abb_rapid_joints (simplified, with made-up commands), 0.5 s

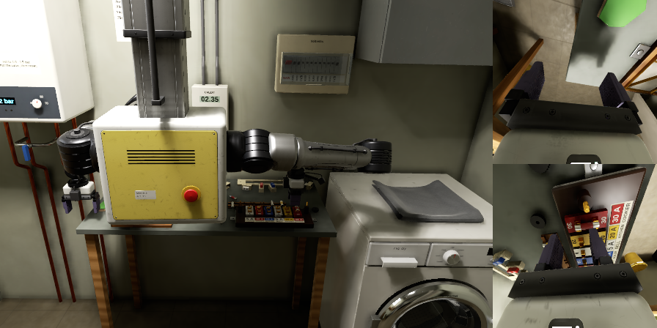R joints 45 84 -69 123 -107 73 -47, 351 -426 71, 0 0 -100, -100 5 0, 46. L joints 100 -16 133 128 -71 -53 -114, 326 394 54, 0 0 -100, 0 -100 0, 94. Torso joints 410. Base. Camera -829 -147 698, 93 -7 -37, -6 -100 2
T_ROB_R: MoveAbsJ [45.3,83.7,-68.7,122.6,-106.8,73.4,-46.7], v10, fine, tool0;
T_ROB_R: g_MoveTo 45.8;
T_ROB_L: MoveAbsJ [100.0,-16.5,132.7,128.0,-71.2,-53.1,-114.2], v10, fine, tool0;
T_ROB_L: g_MoveTo 94.0;
Set_torso [410.2];
Set_base [0.0,0.0,0.0];

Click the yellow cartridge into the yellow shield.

T_ROB_R: MoveAbsJ [50.5,71.2,-71.1,112.7,-108.6,77.8,-45.8], v200, fine, tool0;
T_ROB_R: g_MoveTo 49.6;
T_ROB_L: MoveAbsJ [100.0,-16.5,132.7,128.1,-71.1,-53.1,-114.3], v10, fine, tool0;
